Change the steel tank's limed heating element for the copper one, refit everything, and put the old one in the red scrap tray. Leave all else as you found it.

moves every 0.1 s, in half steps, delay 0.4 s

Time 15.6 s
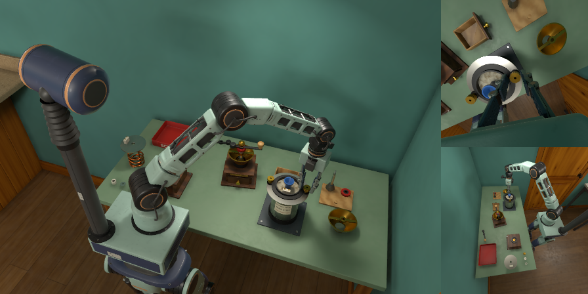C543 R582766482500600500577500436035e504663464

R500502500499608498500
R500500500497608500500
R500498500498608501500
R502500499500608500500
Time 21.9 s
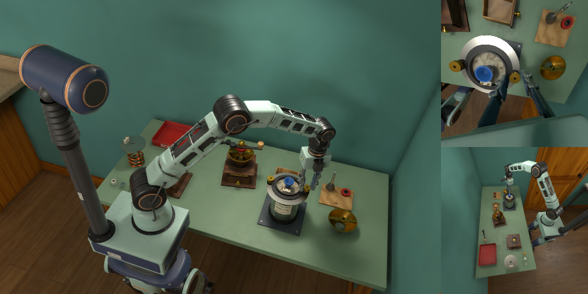C543 R582766482500600500600500501035e505663459

R500500500498608501500
R500500500500608500500
R500500500499610498500
R500500500497608500500
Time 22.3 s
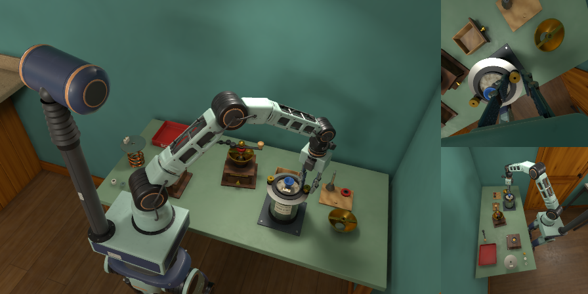C543 R582766482500600500562500421035e503664467

R500502500498608501500
R502500499500608500500
R500500500500608500500
R500500500498608501500
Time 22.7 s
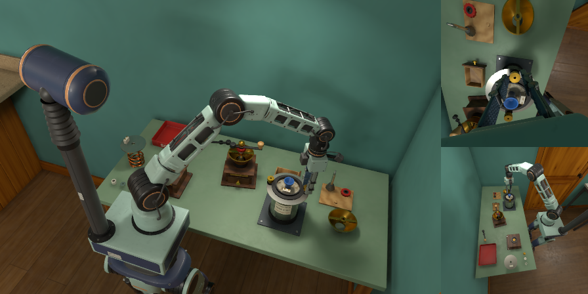C543 R582766482500600500495500400035e501664471

R500500500497608500500
R500500500499608498500
R500500500499608498500
R502500499500608500500
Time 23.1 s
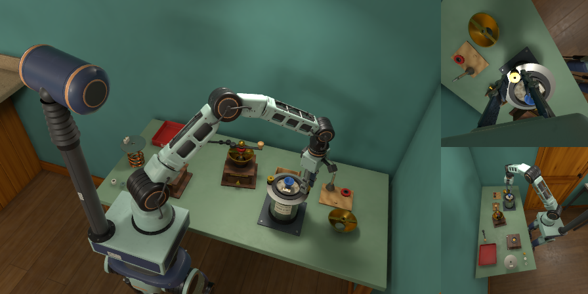C543 R582766482500600500418500443035e500667478

R500500500500608500500
R499500498498604501483
R500498500498574501500
R502500499499534498500
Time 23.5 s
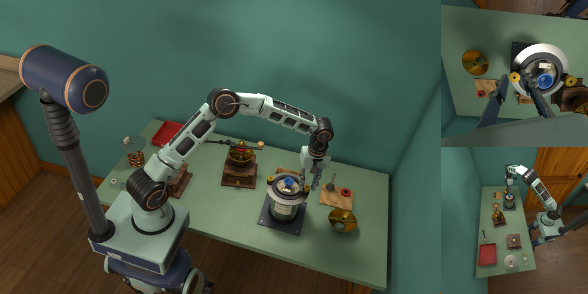C543 R582766482500600500402500520035e499670483

R500500500500474500500
R500500500500422500500
R500500500500400500500
R500500500500396500500
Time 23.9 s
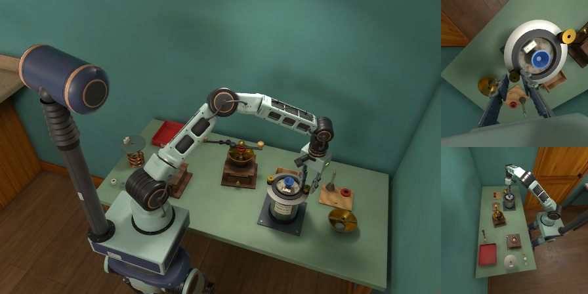C543 R582766482500600500433500574025e498672487

R500500500501396502500
R500500500503396500500
R500500500503396500500
R500500500501396502500
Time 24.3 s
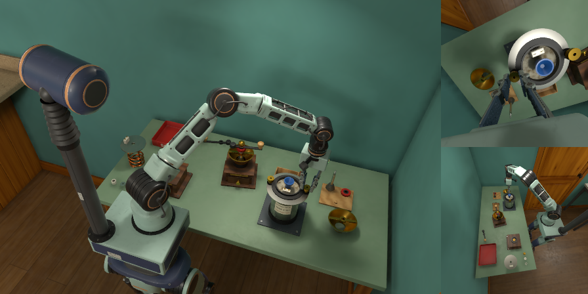C543 R582766482500600500404500528024e499669482

R500500500501394502500
R500500500501394502500
R500500500501396502500
R500500500501396502500
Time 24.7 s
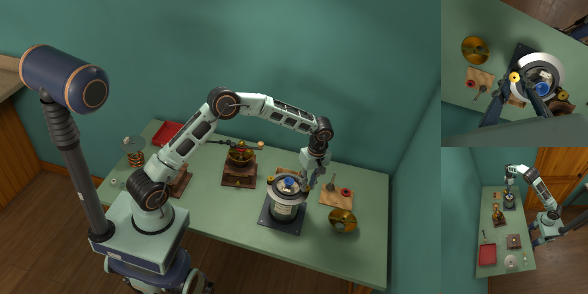C543 R582766482500600500408500461024e500667478

R501502502501396502500
R501502502501396502500
R501502502503396500500
R501502502503396500500
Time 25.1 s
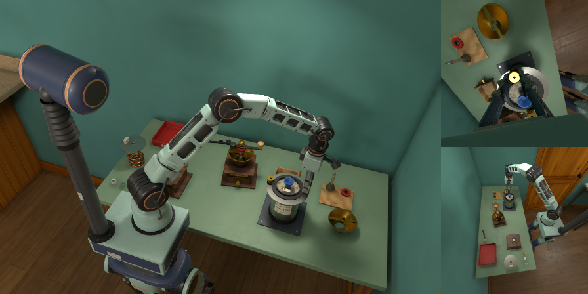C543 R582765482500600500463500407024e501665472

R501502502503394500500
R500502503503396500500
R500502503501394502500
R500502503501394502500e509502481
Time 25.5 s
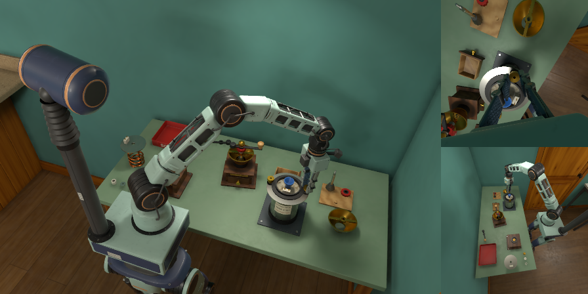C543 R582765482500600499539499408024e502663467

R500502503504396502500
R500502503504396502500
R500502503501396502500
R498502504501396502500
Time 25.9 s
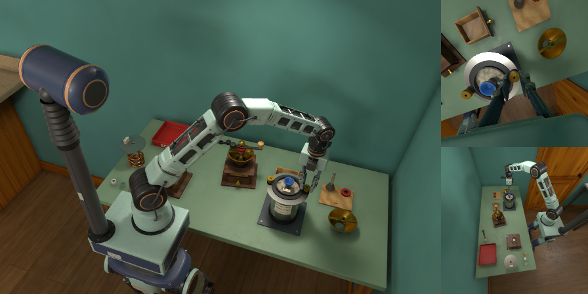C543 R582765482501600499596499473024e504663461

R498502504503394500500
R498502504504396502500
R498502504502396503500
R498502504503402500500
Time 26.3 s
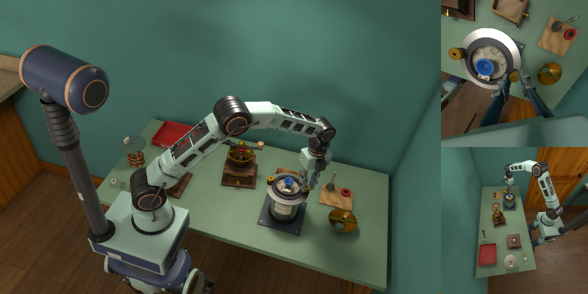C543 R583765481501600499592500539024e505663457

R498502504503440500500
R498502504501480502500
R498502504501496502500
hold
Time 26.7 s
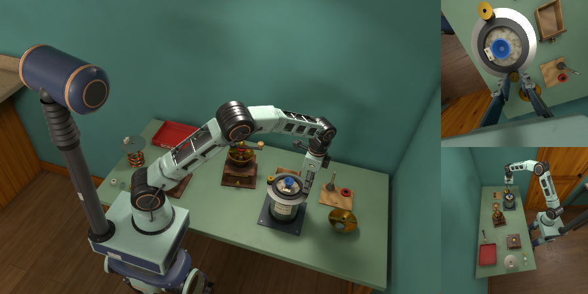C543 R583765481500600499528501596024e508664450

hold
R498502504501512502510
R498502504501530502500
R498502501500562500500
